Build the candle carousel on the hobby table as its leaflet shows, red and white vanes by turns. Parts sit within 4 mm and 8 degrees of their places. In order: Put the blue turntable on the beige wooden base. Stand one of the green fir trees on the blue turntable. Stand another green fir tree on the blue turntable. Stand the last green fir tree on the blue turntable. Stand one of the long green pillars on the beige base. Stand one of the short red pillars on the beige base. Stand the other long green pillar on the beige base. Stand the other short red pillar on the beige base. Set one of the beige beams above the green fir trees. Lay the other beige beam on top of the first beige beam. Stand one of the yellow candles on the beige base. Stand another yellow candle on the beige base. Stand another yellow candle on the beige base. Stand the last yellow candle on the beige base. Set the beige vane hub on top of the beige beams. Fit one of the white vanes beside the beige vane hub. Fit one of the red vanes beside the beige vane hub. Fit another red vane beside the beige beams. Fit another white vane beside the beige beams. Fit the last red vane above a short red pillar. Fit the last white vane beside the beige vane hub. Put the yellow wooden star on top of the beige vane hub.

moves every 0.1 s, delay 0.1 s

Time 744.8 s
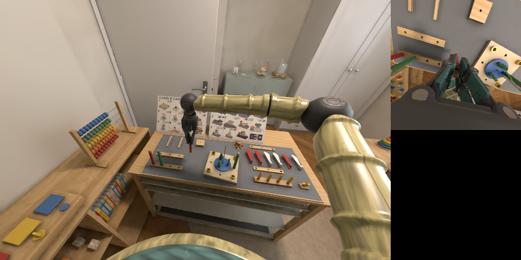C538 R491630387500600500599500484011e596557334

R555496505
R556497503499500499500
R556499502
R555500501e538505477
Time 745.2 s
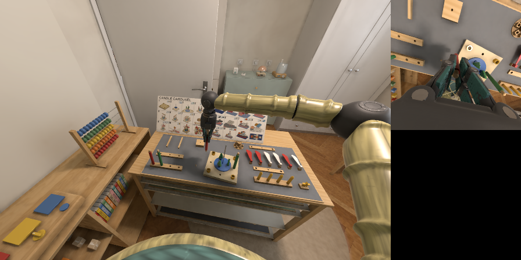C538 R516629389500600500599500484011e614556325

R552504501
R547508501
R536513501
R525517501
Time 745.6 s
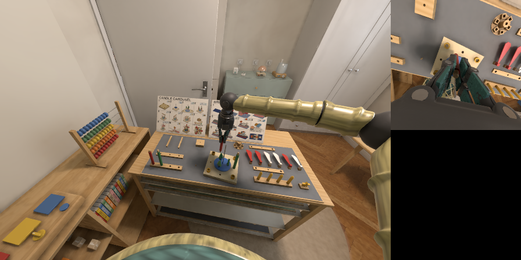C538 R537631390500600500599500484011e630559316

R513517501
R505513500
R501507500
hold
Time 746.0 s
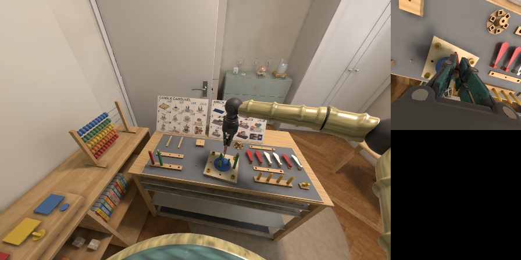C538 R543638390500600499599499484011e634562313

R499500500
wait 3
R499503500
R499506500
R499509500
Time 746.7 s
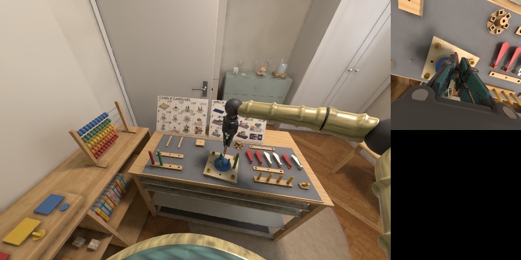C538 R543638390500600499599500484011e634562313

R499509500
R500508500
R500507500
R500506500
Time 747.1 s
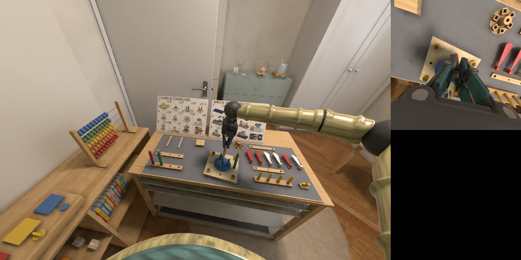C538 R542642390501600499599499484011e633564314

R499506500
R499506500
R500506499
hold
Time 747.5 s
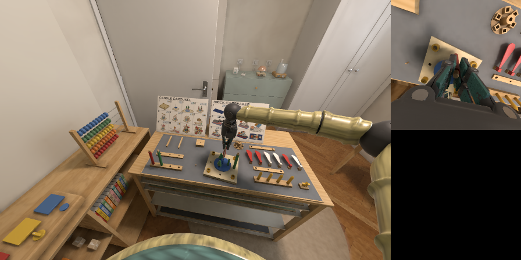C538 R542645390501600499599499484011e633565314

hold
hold
R500502500499500500514
hold
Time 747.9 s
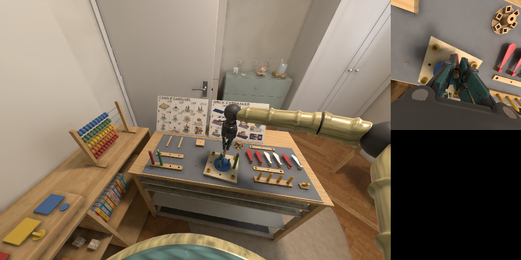C538 R543646390500600500599500484011e634566314

hold
R499499500
R499493500
R499483500
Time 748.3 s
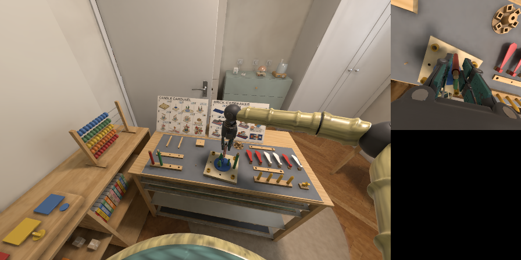C538 R543646390500600499599500484025e633566314

R498472500e500489498
R495463499e499486498
R486462497
R471467495
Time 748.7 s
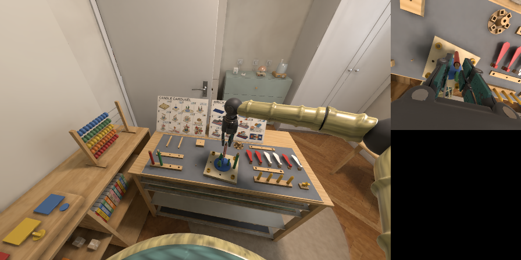C538 R542635390500600499599500484025e633562313

R457477493500500500518
R449485492
R447492491
R446496491
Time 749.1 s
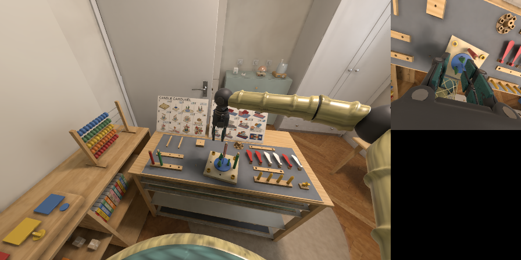C538 R525624387500600499599500484043e624555319

R445499491e464498521
R443501491e462501521
R443502492
R444501492
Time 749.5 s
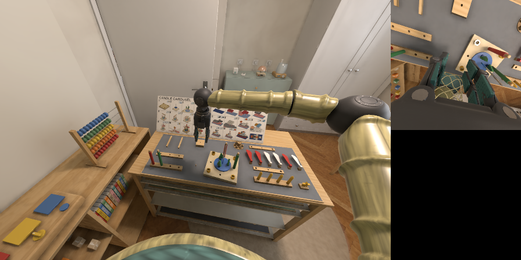C538 R501624383500600499599499484043e608553328

R445500491
R445501490
R445502491
R445503491
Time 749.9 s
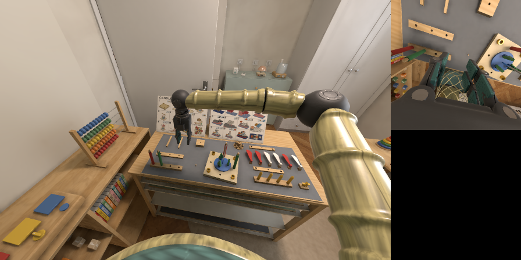C538 R477624379500600499599499484043e588552335

R447504492501500501500
R450505492
R456508492
R465511494
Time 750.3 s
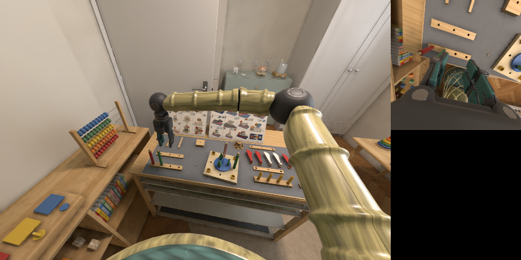C538 R454626375500600500599500484043e569553340

R477512496
R489512499
R497509500
R500505500
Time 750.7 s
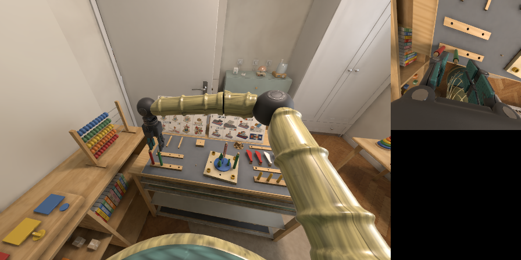C538 R443631373500600500599500484043e558555342

R500501499
hold
hold
R501507500500500500486
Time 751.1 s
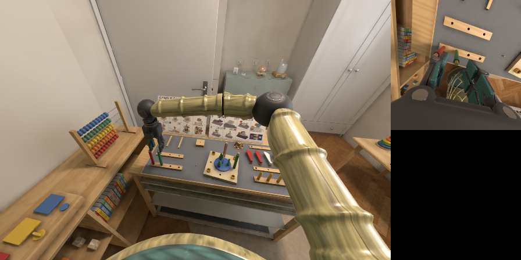C538 R443632373500600500599500484043e558556342

R501514500
R501519500
R500520500500500499500
R500518500
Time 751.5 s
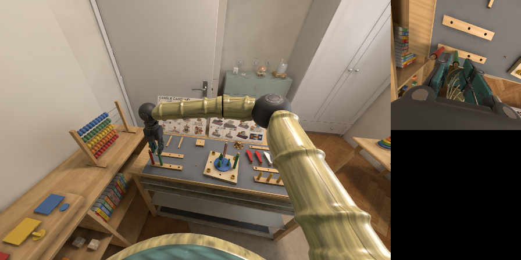C538 R443637373500600500599500484029e558559342

R500515500
R500510500
R500505499
R500502500
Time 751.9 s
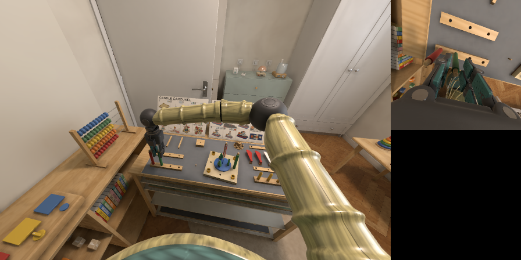C538 R443644373501600500599499484029e557562343

hold
R500500500
R500500500500500500478
hold
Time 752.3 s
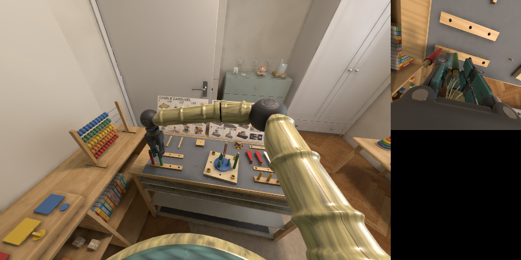C538 R443644373501600500599499484029e557562343

hold
hold
R500498499
R500492499500500500496
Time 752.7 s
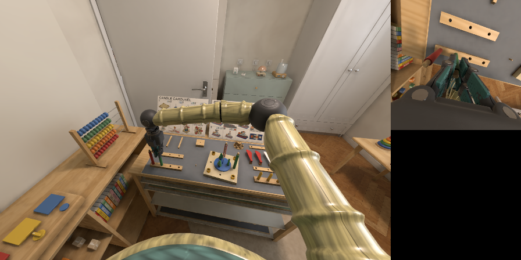C538 R443644373501600500599499484011e557562343

R501485500
R506478500
R514474500
R529476501
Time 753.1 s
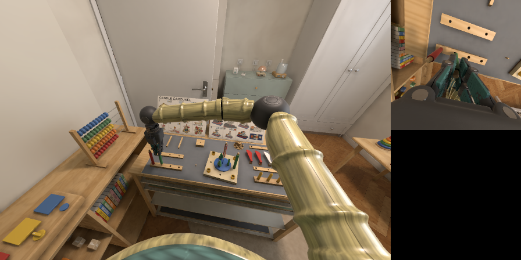C538 R444639373500600500599500484011e559559342

R543481503
R551487503e547496492
R553492503
R553496503
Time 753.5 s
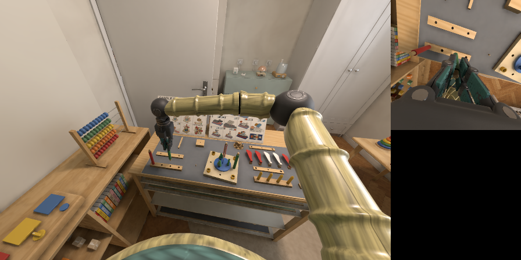C538 R461630374500600500599500484011e575554339

R554498504
R554498504
R554499503
R554500503
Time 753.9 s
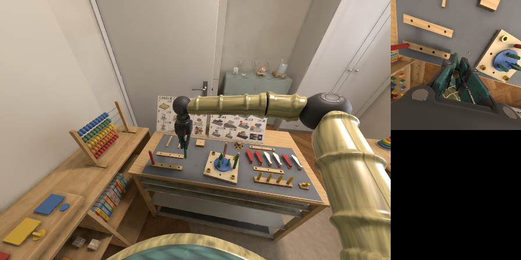C538 R484629376500600500599500484011e596554333

R553501503
R550503503
R545505503
R536508502e526509486
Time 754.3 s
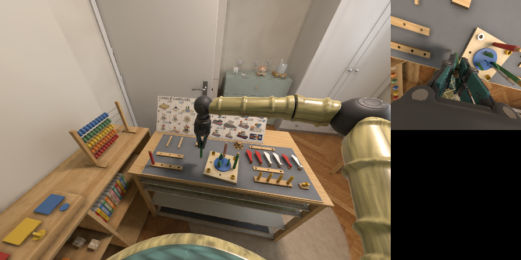C538 R507630378500600500599500484011e614554325

R527510502
R515512501
R506510500
R501506500
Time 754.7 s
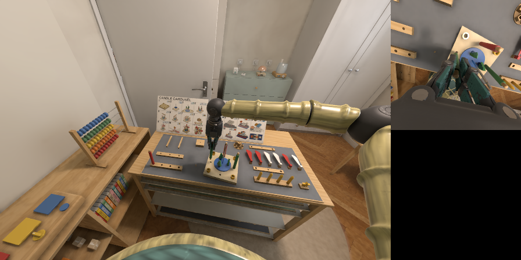C538 R519634378500600500599500484011e623558320

R500502500
hold
hold
R499499500
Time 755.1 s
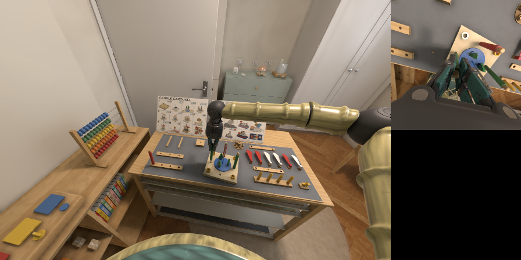C538 R520635378500600500599500484011e624558320

hold
R499499500
R499499500
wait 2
R499503500499500500500
R500506500
R500509500
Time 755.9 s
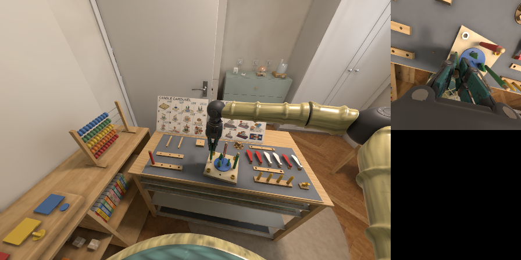C538 R520636379500600499599499484011e623558320

R500509499
R500508499
R500507500
R500507500
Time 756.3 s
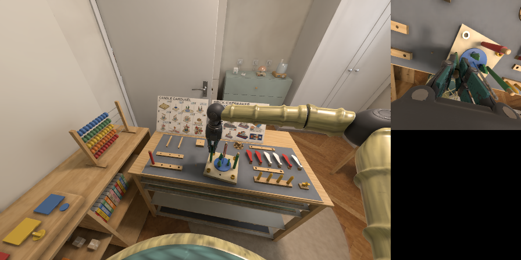C538 R520639378500600499599499484011e623560321

R499507500
R499506500
R500506500
hold
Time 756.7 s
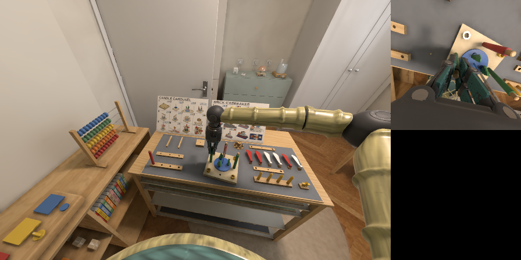C538 R520642378501600499599499484011e623562321

hold
hold
R499501500500500499514
hold
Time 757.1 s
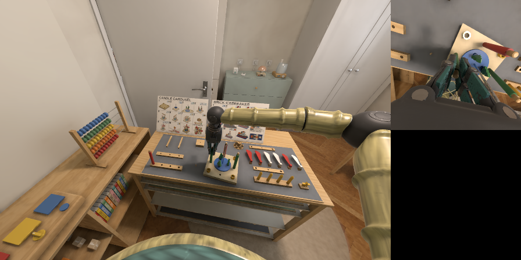C538 R520643378500600499599500484011e623562321

R500501500
hold
R500497499
R500490499
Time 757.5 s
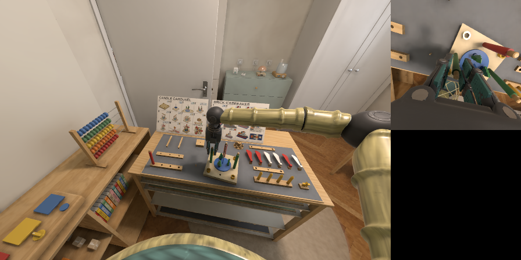C538 R520643378501600499599499484025e623562321

R499480500
R497470500
R494464500
R483465499
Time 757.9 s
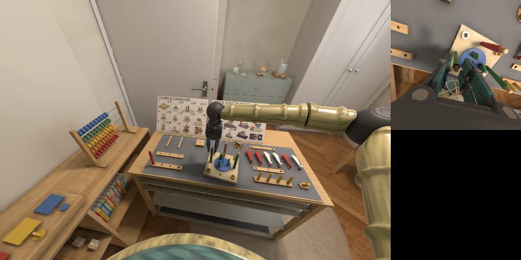C538 R520637378501600499599499484025e623558320

R470473499500500500518e480489510
R458482500
R452490499
R449496498
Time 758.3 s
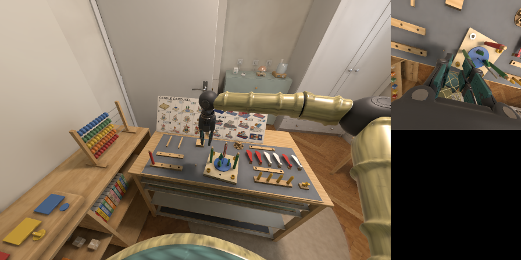C538 R508623378501600499599499484025e614552324

R448499499
R447502499
R447503499501500501500
R447504498
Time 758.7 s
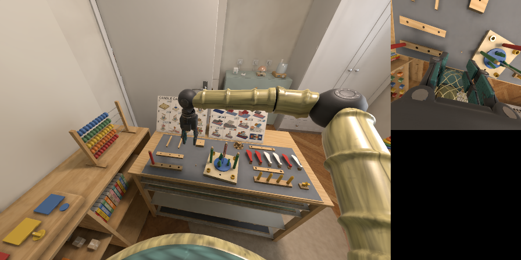C538 R485623377501600499599498484043e596550332

R448504498
R448505499
R448505499
R448505498
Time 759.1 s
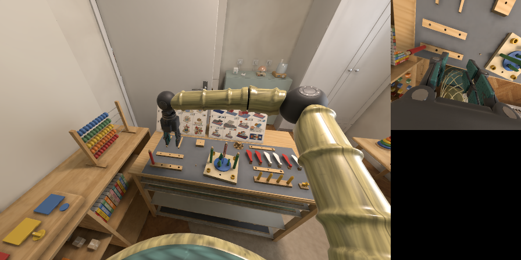C538 R463624377501600499599499484043e575551338

R449506498
R453509499
R458510499
R467512500501500501500
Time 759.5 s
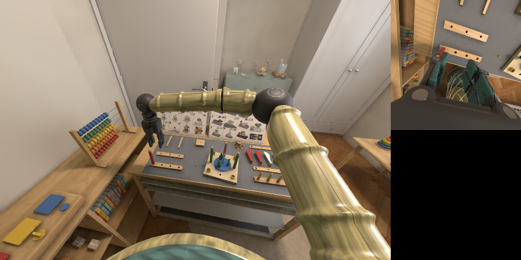C538 R441627376501600499599499484043e555553341

R476513500
R487512500
R495510499
R500506500
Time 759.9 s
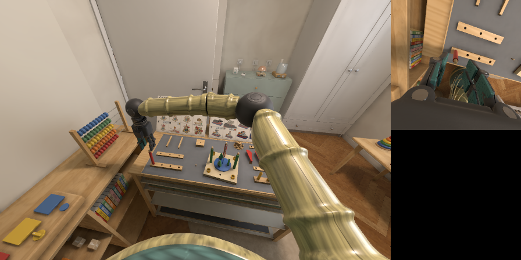C538 R430633376501600500599499484043e544557342

hold
hold
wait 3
R501500500
hold
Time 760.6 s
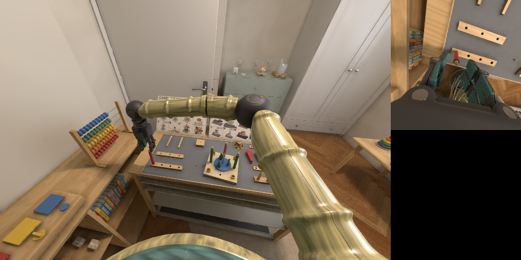C538 R429634376500600500599500484043e544558342

hold
hold
R500507499500500500486
R500515499
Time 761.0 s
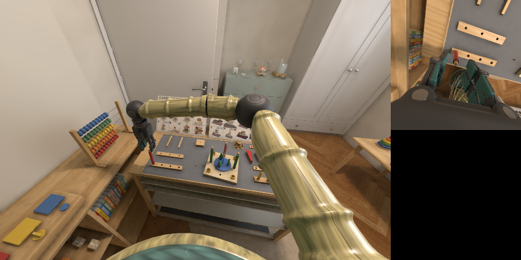C538 R430635376500600500599500484043e544558342

R500520500
R500521500
R500519500
R500515500
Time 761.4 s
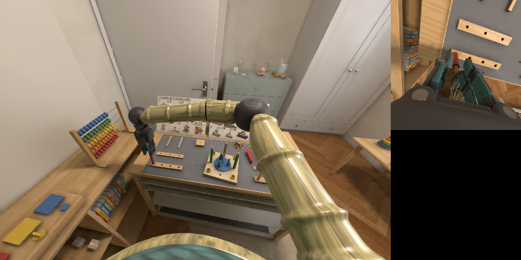C538 R430643375500600500599500484029e544562343

R500510500
R500506500
hold
hold
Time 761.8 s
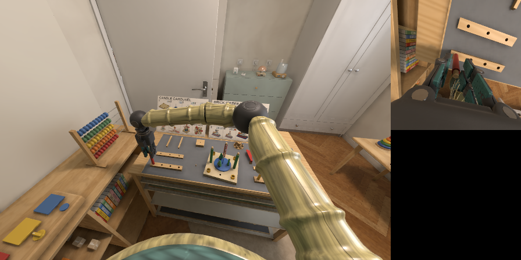C538 R430647376500600500599500484029e543565343

R500500499499500500478
hold
hold
hold
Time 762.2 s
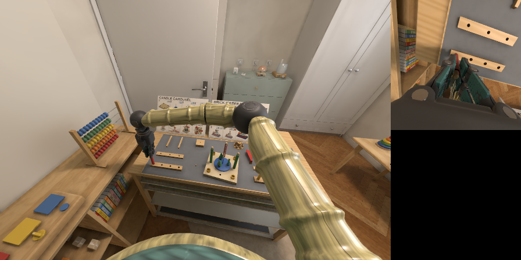C538 R430647375500600499599500484011e543565343

R500498500
R500493500501500500496
R501486500
R505476499
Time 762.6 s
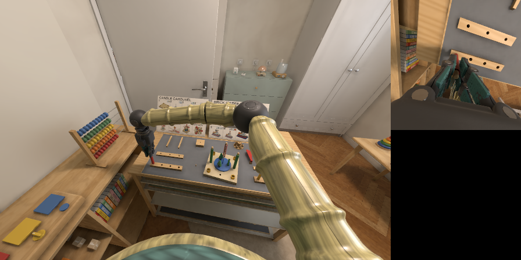C538 R430645375500600500599500484011e543564343

R510470498
R523470495
R535474492499500500500
R545480491
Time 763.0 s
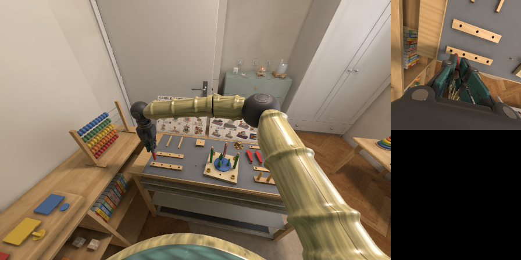C538 R435635375500600501599500484011e550557342

R549487490
R551493490
R552496490
R552498489
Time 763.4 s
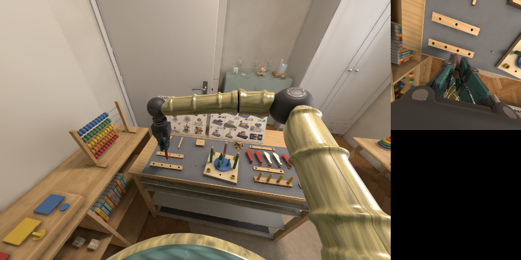C538 R458628370500600500599501484011e571552339

R552499489
R552499490
R552499490e549502483
R552500489
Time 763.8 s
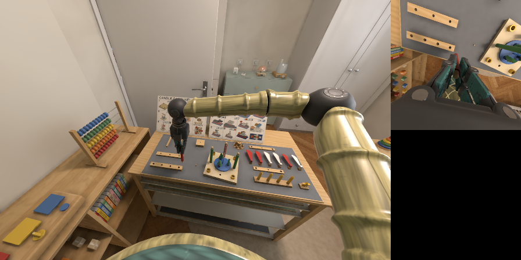C538 R480627366499600500599501484011e593550334

R552500489
R551499489
R551500489
R552503490
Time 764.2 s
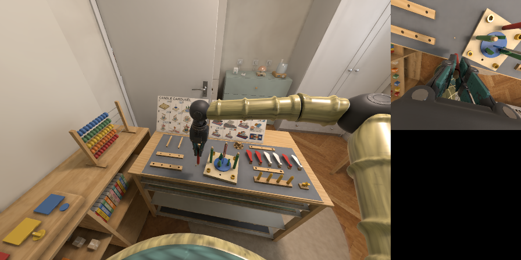C538 R503627361499600500599501484011e614550324

R551504491
R547507491e538508473
R541511491e533512476
R531516494
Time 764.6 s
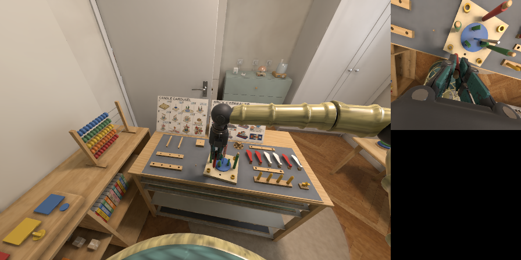C538 R524630357499600500599501484011e632552312

R520518496
R509516498
R503512499
R501506500
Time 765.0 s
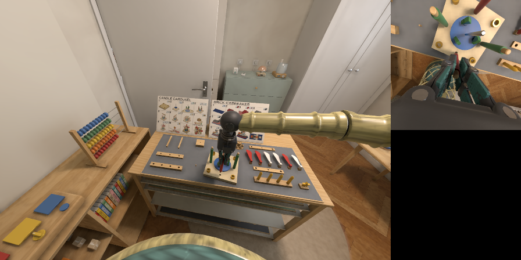C538 R531636356500600499599500484011e640557306

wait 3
R499500500
hold
R498500500
hold
